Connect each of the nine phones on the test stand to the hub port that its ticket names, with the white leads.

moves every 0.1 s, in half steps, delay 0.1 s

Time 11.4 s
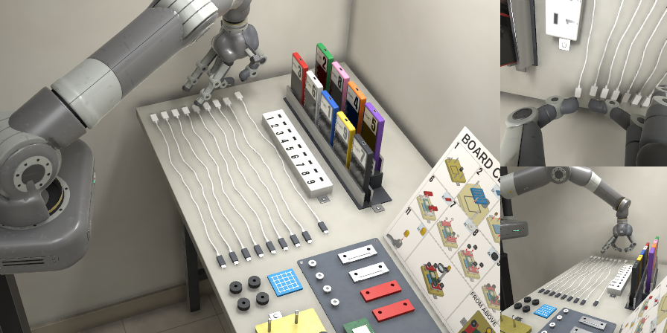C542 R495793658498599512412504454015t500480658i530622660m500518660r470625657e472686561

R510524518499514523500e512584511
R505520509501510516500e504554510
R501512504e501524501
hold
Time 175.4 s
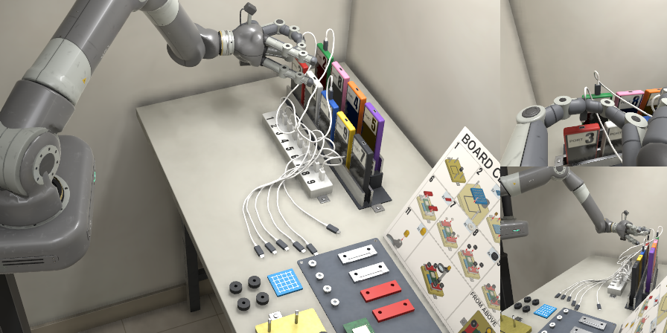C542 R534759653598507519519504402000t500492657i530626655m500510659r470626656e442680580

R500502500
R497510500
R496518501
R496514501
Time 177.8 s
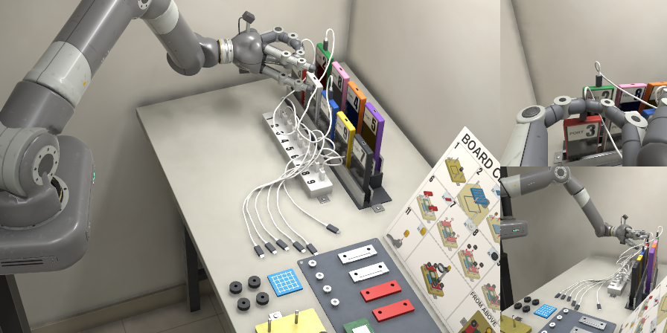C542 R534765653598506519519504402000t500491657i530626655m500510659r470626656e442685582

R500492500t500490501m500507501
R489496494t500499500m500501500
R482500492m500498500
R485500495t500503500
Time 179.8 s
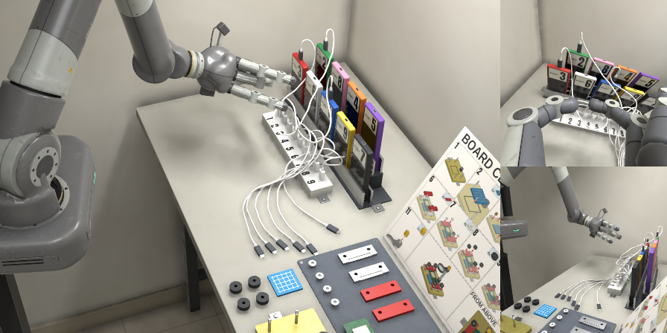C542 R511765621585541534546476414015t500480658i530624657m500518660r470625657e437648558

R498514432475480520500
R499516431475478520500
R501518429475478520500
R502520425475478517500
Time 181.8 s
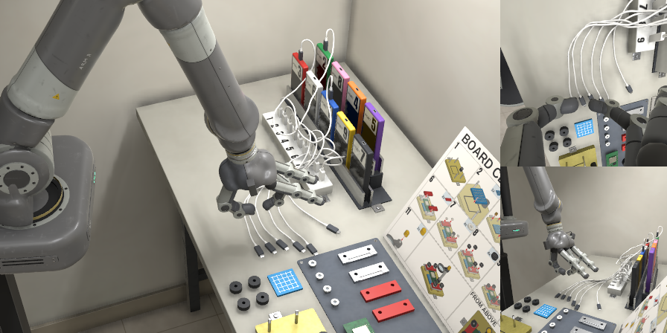C542 R507792539519598509596479520015t500480658i530624657m500518660r470625657e455636513

R500524473474476504500
R499520484479482503500
R500518492486488502500
hold
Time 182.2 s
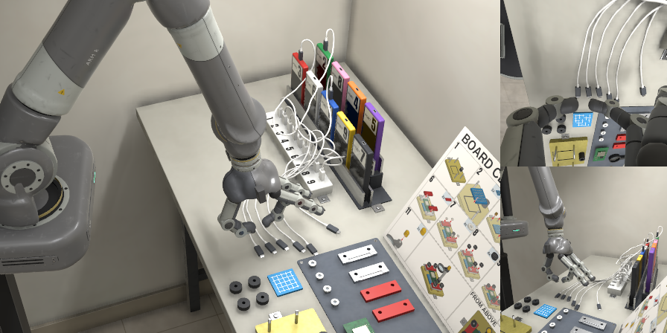C542 R507797532515599494591488540015t500480658i530624657m500518660r470625657e457639522

R500502500
hold
R500500500
R499506501
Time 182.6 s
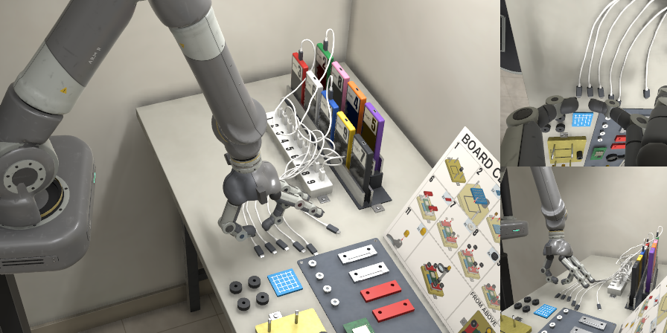C542 R507798532515599492590490542015t500480658i530624657m500518660r470625657e458641524

R490536507499500499500
R481564512
R485556511
R494532503
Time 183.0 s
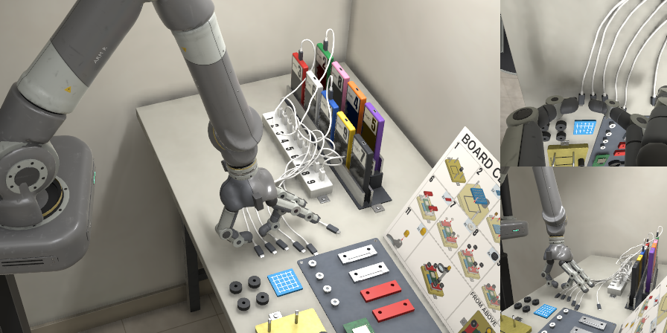C542 R505806533515598491590490542015t500480658i530624657m500518660r470625657e461645531

R497514497
R496508498
R497504500
hold
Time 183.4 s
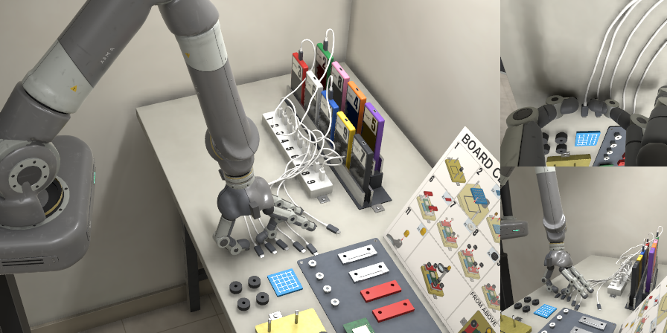C542 R504811533516598491590489542015t500480657i530624657m500518660r470625657e463649535

hold
Rt500501501m500497500
Rt500503501m500495500
Rm500495500
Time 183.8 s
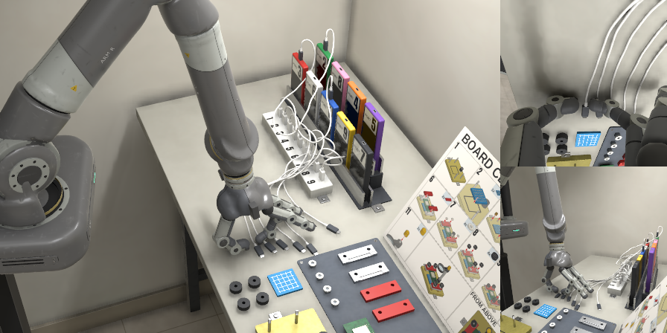C542 R504811533516598491590489542014t500481657i530624657m500518660r470625657e463649535

Rt500504501m500495500
Rm500495500
Rt500503501m500495500
Rt500503501m500495500
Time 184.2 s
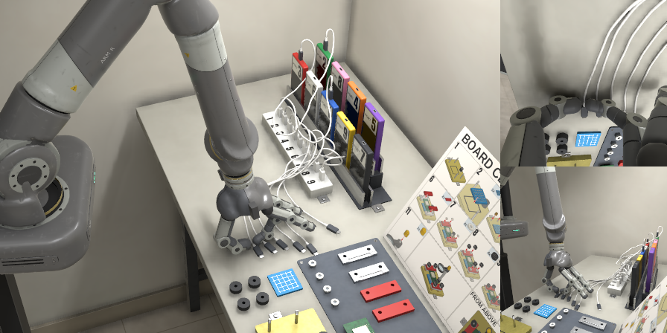C542 R504811533515598491590490542004t500485657i530624657m500512660r470625657e463649535

Rt500504500m500495500
Rt500504500m500495500
Rt500504497i500499501m500490494r500498502
Rt500512491i500496504m500479484r500493506
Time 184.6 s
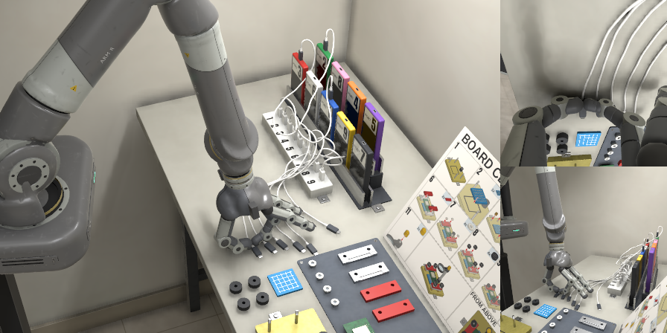C542 R504811533515598491590489542000t500487658i530624657m500509661r470625657e463649535

Rt500518486i500492507m500470474
Rt500520486i500491507m500469475r500492506
Ri500492506r500492506
Rt500518488i500492506m500472478r500492506
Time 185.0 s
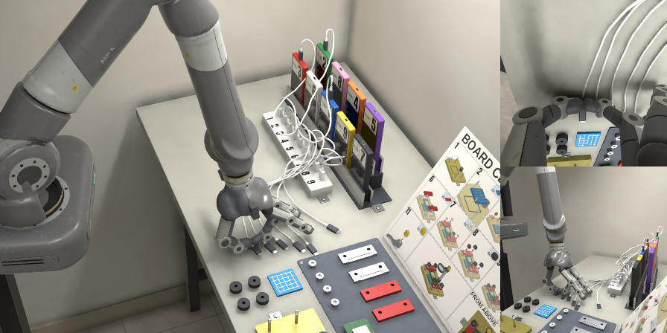C542 R504811533515598491590489542000t500488657i530618663m500507660r470618662e463649535

Ri500506495m500470477r500505496
Rt500519487i500513489r500513490
Ri500512490
Ri500508493
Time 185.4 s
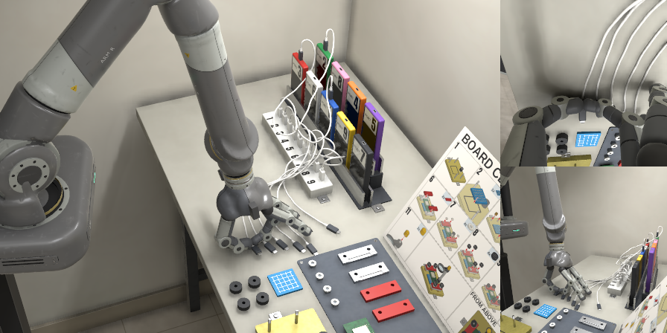C542 R504811533516598491590489542000t500488658i530618662m500507660r470618662e463649535

hold
hold
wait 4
R503484503504504499500
R505466506507508496500
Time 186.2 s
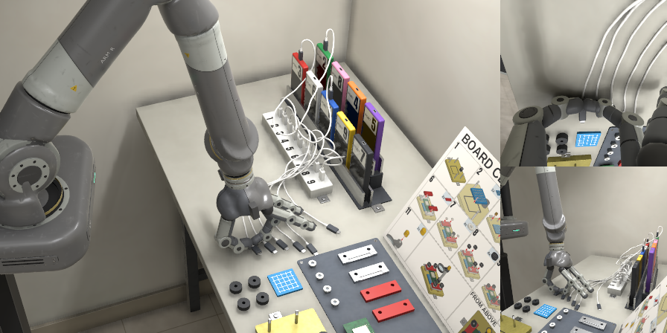C542 R504811533516598491590489542000t500488658i530626656m500507661r470626656e463649535

R507456507515516492500
R508454512522522491500
R513450518525524491500
R517446522525524491500
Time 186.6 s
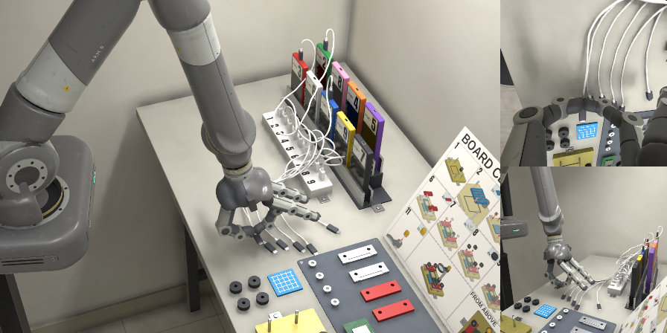C542 R506802536520598500593481530000t500488658i530626656m500507661r470626656e458642526

R520442531525524489500
R520440534525524489500
R524438538525524489500
R528436540525524489500
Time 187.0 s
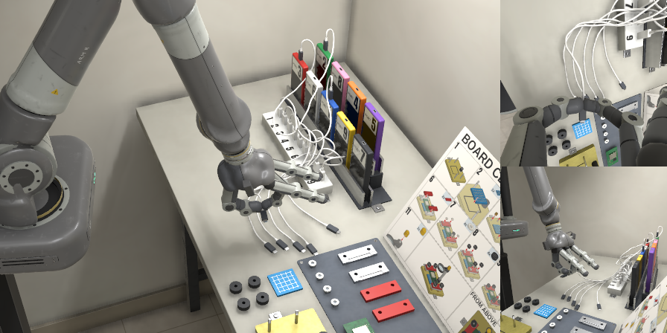C542 R510789542529595513595469507000t500488658i530626656m500507661r470626656e451634516

R529434544526524487500
R530434548526522487500
R533436551526522487500
R537436553525522486500
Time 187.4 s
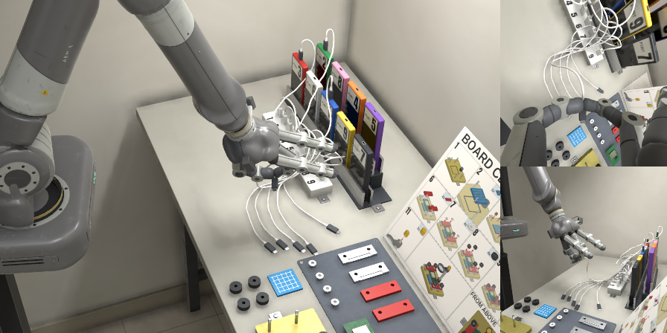C542 R517774552542588524591462483000t500488658i530626656m500507661r470626656e443629511

R538438554525522486500
R539440559525522486500
R541446557526520484500
R542450559526520484500
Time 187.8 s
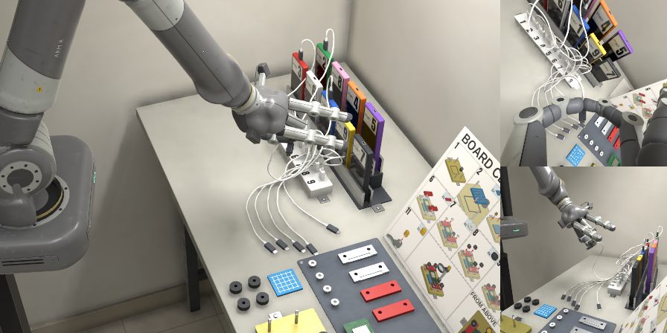C542 R526760565555577532582458460000t500488658i530626656m500507661r470626656e437627513

R544456557526520484500
R545460559526520484500
R545468556526520484500
R547474555528518483500
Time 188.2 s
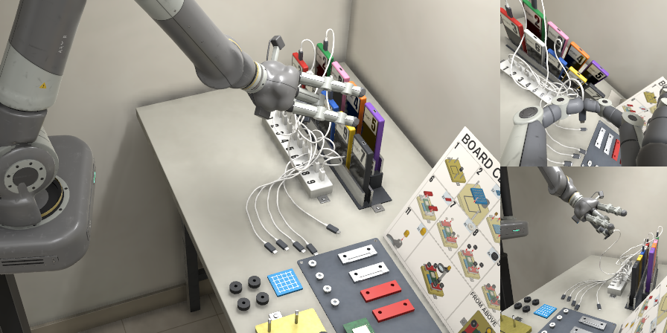C542 R536750578568563536569460440000t500488658i530626656m500507661r470626656e438628518

R545482553528518483500
R545486553528518483500
R541492552528516483500
R542498546529516485500
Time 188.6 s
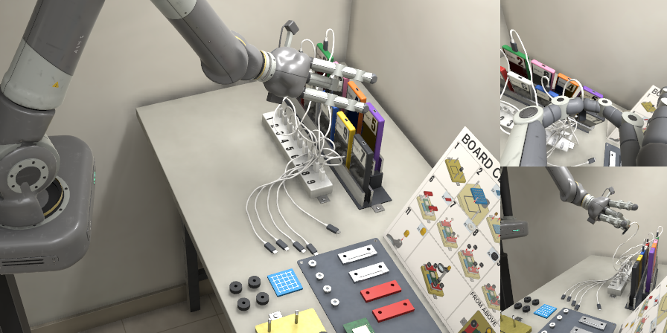C542 R546744590580547537555467423000t500488658i530626656m500507661r470626656e446634525

R542504543529516485500e544546546
R538506542529516485500e544550549
R535510539529514485500e546554545
R531512534531514483500
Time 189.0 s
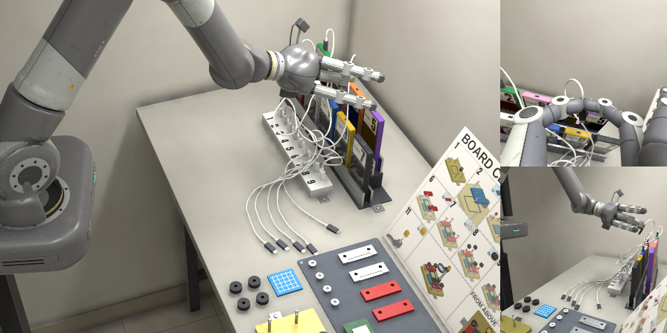C542 R556744600589529534541480411000t500488658i530626656m500507661r470626656e455643535

R527516527532514485500
R523516522529514487500
R516516515523510490500
R511514509515506492500
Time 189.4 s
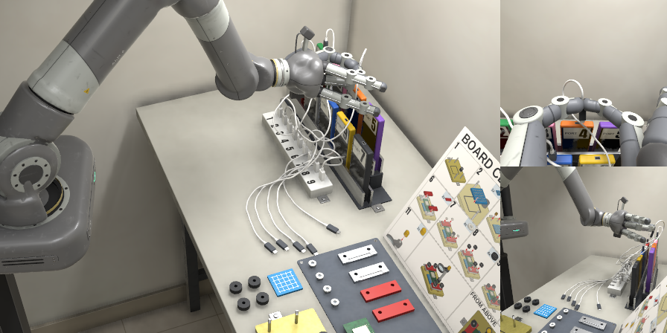C542 R562747606595512529530498405000t500488658i530626656m500507661r470626656e464656543

R506508503507504496500
R501502501
hold
hold
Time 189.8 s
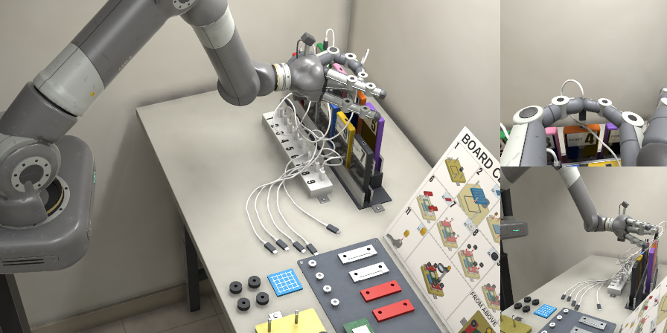C542 R564749608596507527526504404000t500488658i530626656m500507661r470626656e467661546

R509502495500502500500
R515506489
R513512491499502499500
R504516496
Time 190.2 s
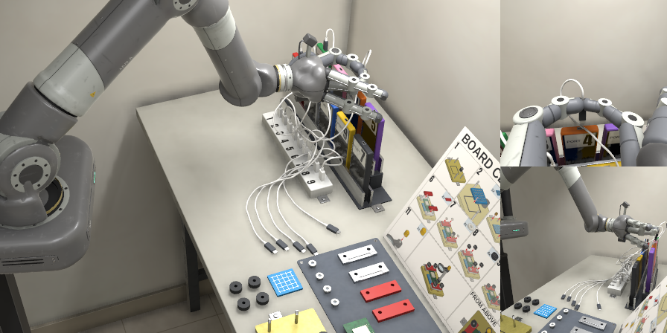C542 R565750606596507526525504403000t500488658i530626656m500507661r470626656e468661546

R496512504
R490504509
R485500513
R485500513
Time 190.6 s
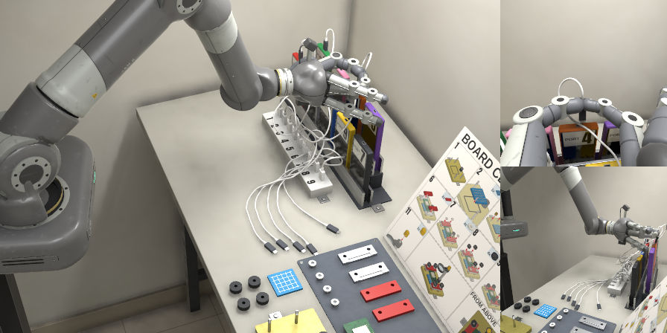C542 R565752607597506525525503403000t500488658i530626656m500507661r470626656e469663547

R496498504
R505498493
R506498492
hold
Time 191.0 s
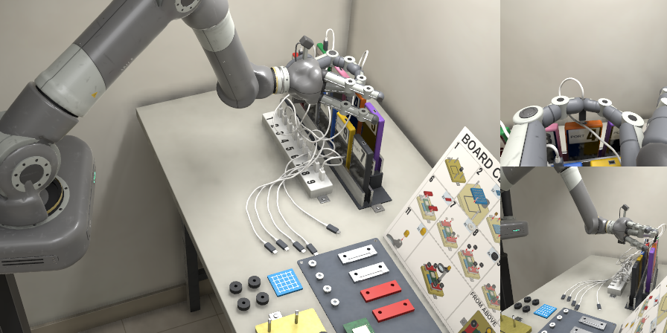C542 R564752608597506525525503403000t500488658i530626656m500507661r470626656e468663548

hold
R499500499
R496502498
R497502500
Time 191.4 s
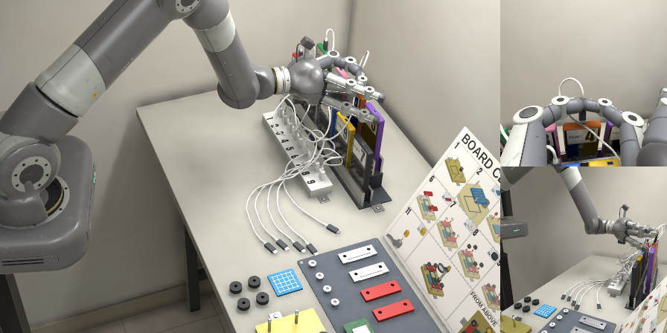C542 R564752608597506525525503403000t500488658i530626656m500507661r470626656e468663548

R501504501
R506504500
R506506500
hold
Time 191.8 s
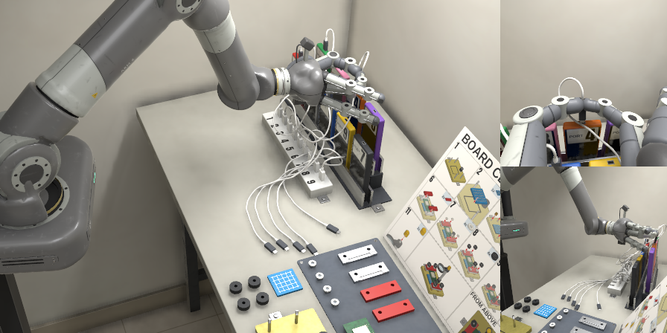C542 R564752608597506525525503403000t500488658i530626656m500507661r470626656e468664548

R500506500
hold
hold
R499502499
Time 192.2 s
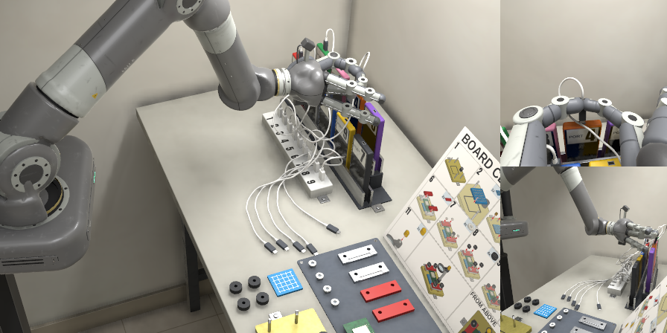C542 R565753608597506525525503403000t500488658i530626656m500507661r470626656e469664548

R499500499
hold
R499502499
R499504499
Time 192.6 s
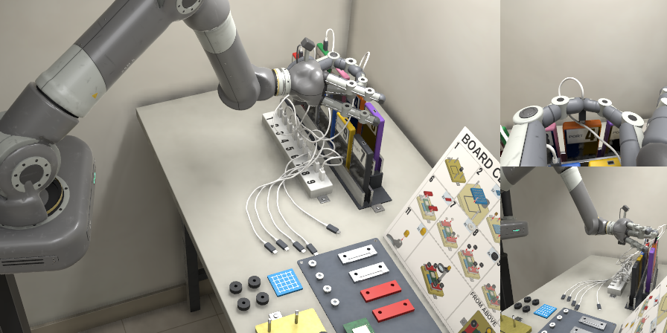C542 R564753608597506525525503403000t500488658i530626656m500507661r470626656e468664548

R500506500
R500508500
hold
hold
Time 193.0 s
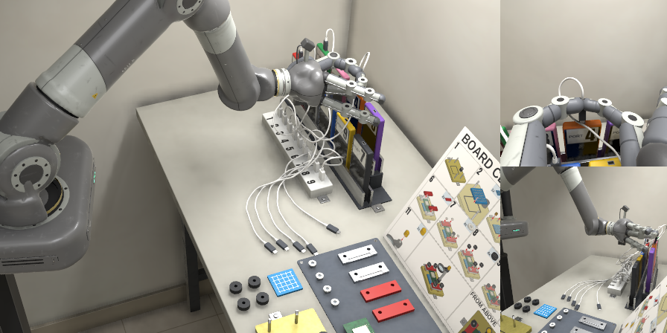C542 R564753608597506525525503403000t500488658i530626656m500507661r470626656e469664548

R499504499500500503500
R497502497
R497504497
hold
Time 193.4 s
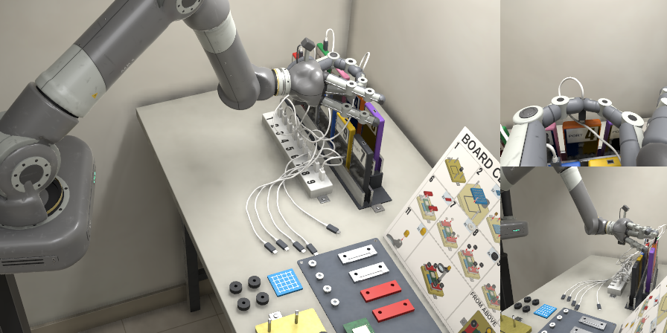C542 R564753608597507525525503403000t500488658i530626656m500507661r470626656e468664548

R499508499
hold
hold
R499504499
R499500499
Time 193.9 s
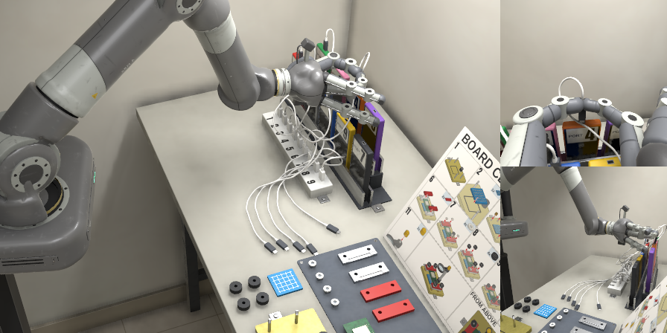C542 R564753608597507525525503403000t500488658i530626656m500507661r470626656e469664548

R500498500
R500496500
hold
hold
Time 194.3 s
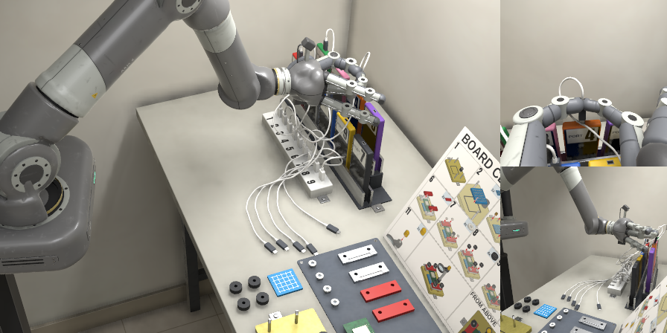C542 R564752608597507525525503403000t500488658i530626656m500507661r470626656e468663547

hold
R494498500
R490498498
hold
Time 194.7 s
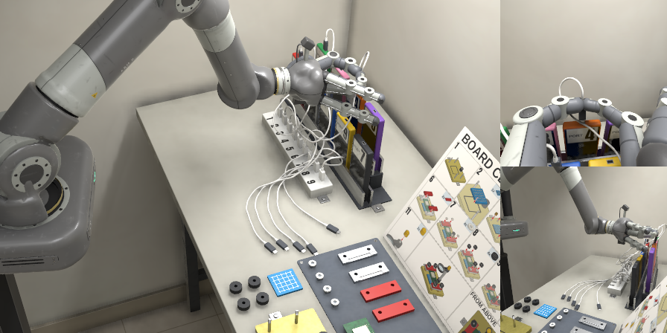C542 R564752608597507525525503403000t500488658i530626656m500507661r470626656e468663547

hold
R503500500
R506500500
R504500499
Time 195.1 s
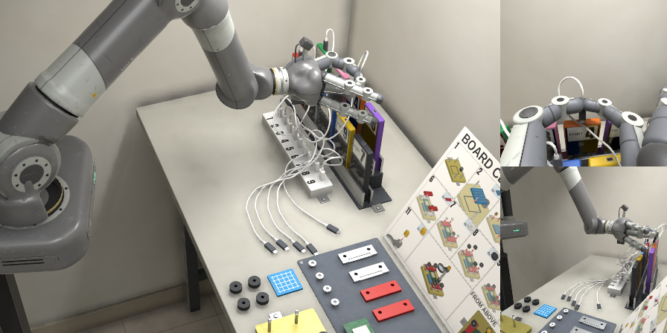C542 R563752608597507525525503403000t500488658i530626656m500507661r470626656e468663547

hold
hold
R500500500
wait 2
R501500499
R503502500
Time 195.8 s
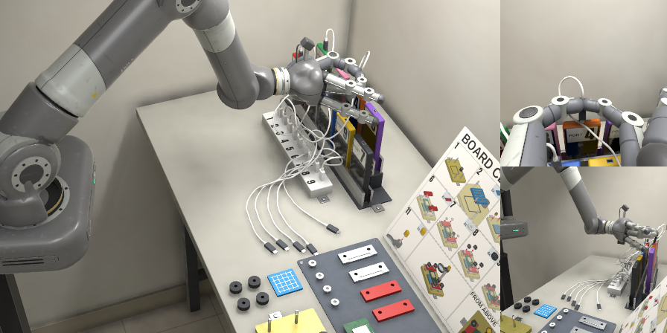C542 R564752608597507525525503403000t500488658i530626656m500507661r470626656e468663547

hold
R500504500
R497506500
R499508499
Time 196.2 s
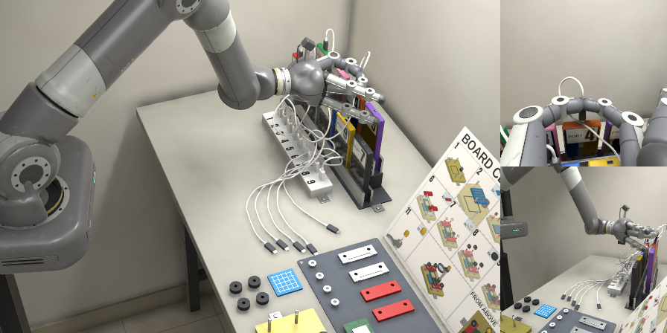C542 R564753608597507525525503403000t500488658i530626656m500507661r470626656e468663547

hold
hold
hold
R497502500
R497496500
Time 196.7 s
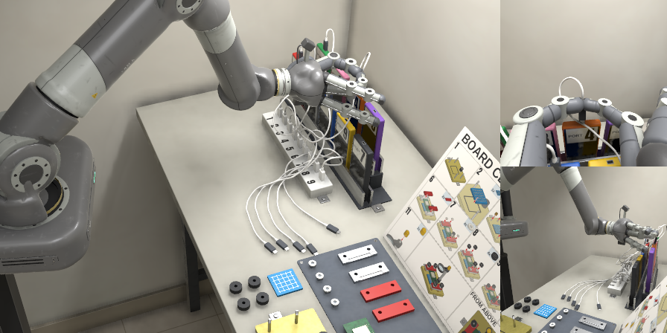C542 R564753608597507525525503403000t500488658i530626656m500507661r470626656e469664548

hold
R497498500
hold
hold
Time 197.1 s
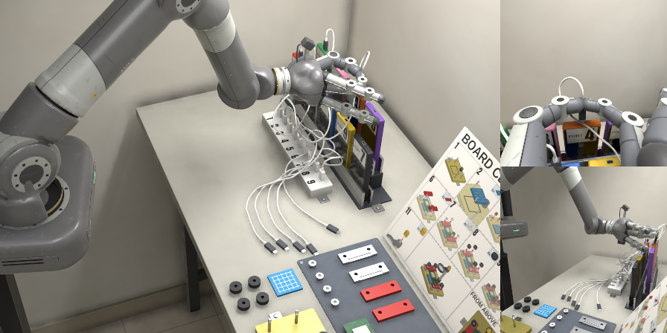C542 R564752608597507525525503403000t500488658i530626656m500507661r470626656e468663547

hold
R497500500
hold
R497504500
R497506500
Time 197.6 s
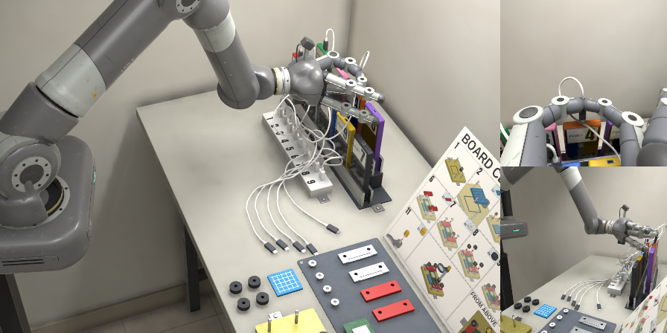C542 R564752608597507525525503403000t500488658i530626656m500507661r470626656e468663548

R499508499
R499510499
R496514498
R493516495
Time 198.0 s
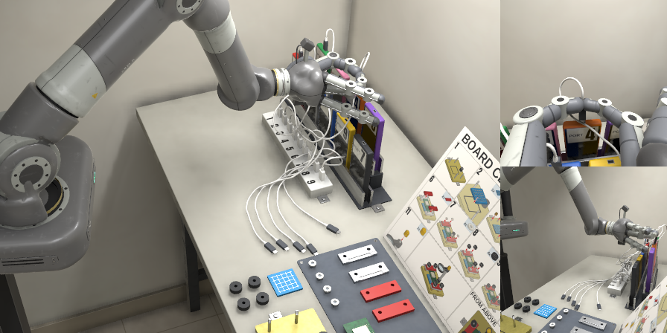C542 R564753608597506525525503403000t500488658i530626656m500507661r470626656e469664548

R492522494
R492528494
R492532494
R492534494
